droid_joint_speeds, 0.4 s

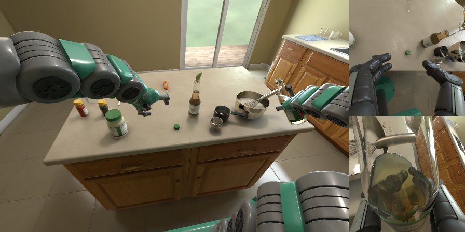R joints 35 2 31 30 -120 11 114, 513 -673 132, 62 -50 -60, -13 -82 55, 4, tips 0 -17 142, 12 2 141, -12 6 142. L joints -40 -4 22 30 -65 17 165, 500 -26 215, 51 -33 -79, -1 -92 38, 65, tips 0 42 145, 12 -41 147, -12 -40 147. Camera 32 -15 584, 73 -13 -67, -17 -98 0

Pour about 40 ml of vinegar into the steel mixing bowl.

[-0.16, -0.01, -0.18, 0.04, 0.05, 0.15, -0.02, 1.00, 0.000, 0.000, 0.000, 0.000, 0.000, 0.000, 0.000, 0.000, 0.000, 0.00, 0.00, 0.00, 0.00, 0.00, 0.00, 0.00, 0.48, 0.000, 0.000, 0.000, 0.000, 0.000, 0.000, 0.000, 0.000, 0.000]
